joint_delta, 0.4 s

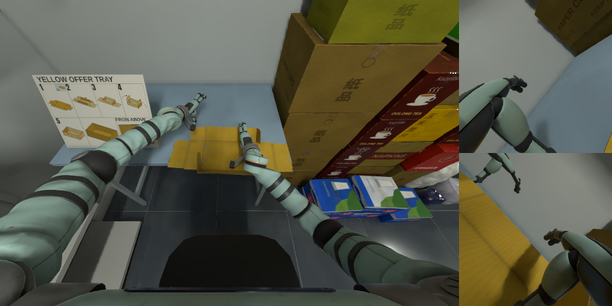R joints 26 13 -35 94 -14 -56 68, 567 -55 836, 55 6 -83, 83 9 56, 81, tips 13 -31 88, 18 110 90, 4 110 91. L joints 59 33 -54 55 45 -10 25, 724 144 871, 50 -23 -84, -76 35 -55, 81, tips 13 31 89, 18 -110 90, 3 -111 91. Torso joints 256. Base. Head 0 49. Camera 127 0 1371, 57 0 -82, 0 -100 0

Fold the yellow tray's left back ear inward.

R489495497483439532532500t506493495i500500500m500500500 L323497681719370360533500t500500500m500500500 B500500500
